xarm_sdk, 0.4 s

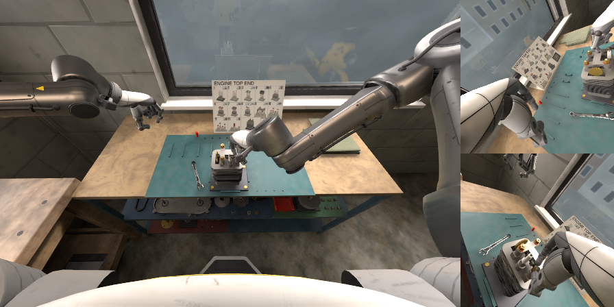R 495 -27 210, 3 2 -100, 87 49 3, 5, tips 17 35 122, 19 66 124, 6 47 80, -10 43 71. L 581 288 296, 0 0 -100, -81 58 0, 13, tips 16 -30 123, 18 -72 124, 7 -47 80, -11 -44 71. Base. Head 0 50. Camera 133 2 667, 64 0 -77, 0 -100 0
right.set_servo_cartesian([495.4, -27.2, 209.9, 178.1, 0.1, 119.5])
right.set_gripper_position(41)
right.move_thumb(17.1, 34.8, 122.4)
right.move_index(18.8, 65.5, 124.3)
right.move_middle(6.5, 46.5, 80.0)
right.move_ring(-10.4, 42.9, 70.8)
left.set_servo_cartesian([580.9, 287.8, 296.1, 179.9, -0.2, -125.5])
left.set_gripper_position(110)
left.move_thumb(16.2, -29.6, 122.6)
left.move_index(17.9, -71.7, 124.0)
left.move_middle(7.1, -46.8, 79.6)
left.move_ring(-10.9, -43.6, 71.2)
base.move(0.0, 0.0, 0.0)
head.move(-0.1, 50.0)

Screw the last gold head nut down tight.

right.set_servo_cartesian([496.5, -28.6, 210.4, 178.1, -0.3, 117.9])
right.set_gripper_position(0)
right.move_thumb(17.3, 40.6, 120.6)
right.move_index(19.5, 59.4, 121.2)
right.move_middle(6.4, 46.6, 76.8)
right.move_ring(-10.4, 43.5, 68.6)
left.set_servo_cartesian([580.9, 286.4, 296.8, 179.8, -0.2, -125.5])
left.set_gripper_position(105)
left.move_thumb(16.3, -29.5, 122.6)
left.move_index(17.9, -71.5, 123.9)
left.move_middle(7.1, -46.8, 79.7)
base.move(0.0, -0.1, 0.0)
